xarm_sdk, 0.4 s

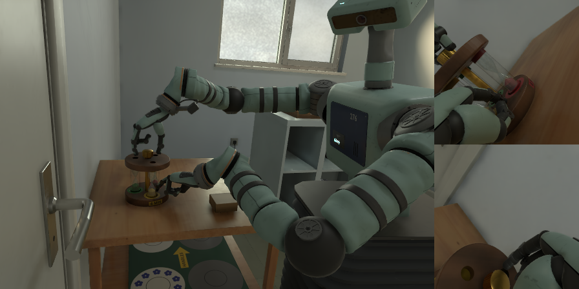R 624 -26 131, 0 0 -100, 95 33 0, 29, tips 13 10 105, 13 68 106, 5 36 62. L 556 2 4, 32 -13 -94, -88 33 -34, 0, tips 27 -65 80, 24 -93 102, 4 -34 54. Base. Camera 526 727 384, -10 -95 -29, -99 9 8
right.set_servo_cartesian([624.2, -26.5, 131.0, 180.0, -0.2, 109.1])
right.set_gripper_position(306)
right.move_thumb(12.5, 10.5, 104.6)
right.move_index(12.9, 68.0, 105.5)
right.move_middle(5.5, 36.3, 62.3)
left.set_servo_cartesian([556.5, 2.5, 4.0, -159.9, -0.5, -110.5])
left.set_gripper_position(0)
left.move_thumb(27.1, -65.2, 79.8)
left.move_index(24.3, -92.6, 101.7)
left.move_middle(4.3, -33.6, 53.8)
base.move(0.0, 0.0, 0.0)

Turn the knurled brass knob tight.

right.set_servo_cartesian([612.6, -37.9, 133.4, 179.9, -0.2, 110.1])
right.set_gripper_position(309)
right.move_thumb(12.5, 10.6, 104.6)
right.move_index(12.9, 67.7, 105.5)
right.move_middle(5.5, 36.3, 62.4)
left.set_servo_cartesian([555.3, 3.9, -9.5, -162.8, 0.2, -110.6])
left.move_thumb(27.0, -65.1, 79.7)
left.move_index(21.5, -59.8, 105.6)
left.move_middle(4.3, -33.7, 54.5)
base.move(0.0, 0.1, 0.0)
